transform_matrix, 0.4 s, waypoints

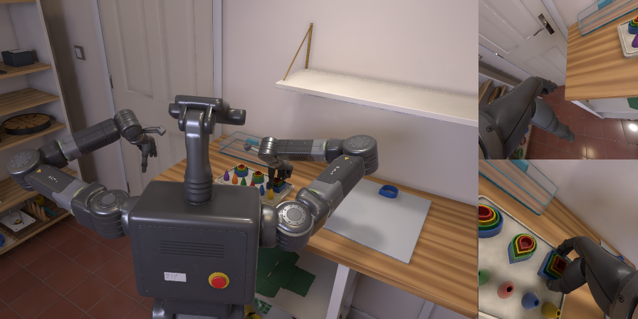R 510 -209 36, 0 0 -100, 86 -51 0, 55, tips 15 10 124, 24 81 125, 6 81 125, -11 43 56, -22 42 51. L 447 272 135, 0 0 -100, -100 0 0, 96, tips 15 12 123, 21 -106 124, 4 -106 125, -13 -107 122, -28 -104 102. Base. Camera -617 -131 758, 87 5 -49, 8 -100 2
right matrix: 0.510 0.860 0.002 0.510 0.860 -0.510 -0.005 -0.209 -0.003 0.004 -1.000 0.036; gripper: 0.055; thumb: 0.015 0.010 0.124; index: 0.024 0.081 0.125; middle: 0.006 0.081 0.125; ring: -0.011 0.043 0.056; little: -0.022 0.042 0.051
left matrix: 0.000 -1.000 0.001 0.447 -1.000 0.000 -0.001 0.272 0.001 -0.001 -1.000 0.135; gripper: 0.096; thumb: 0.015 0.012 0.123; index: 0.021 -0.106 0.124; middle: 0.004 -0.106 0.125; ring: -0.013 -0.107 0.122; little: -0.028 -0.104 0.102
base: 0.000 0.000 0.000

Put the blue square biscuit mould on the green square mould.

right matrix: 0.511 0.860 0.000 0.510 0.860 -0.511 -0.004 -0.209 -0.003 0.002 -1.000 0.037; gripper: 0.063; thumb: 0.015 0.007 0.124; index: 0.024 0.084 0.125; middle: 0.006 0.084 0.126; ring: -0.010 0.043 0.056; little: -0.021 0.041 0.052
left matrix: 0.001 -1.000 -0.003 0.447 -1.000 -0.001 0.002 0.272 -0.002 0.003 -1.000 0.135
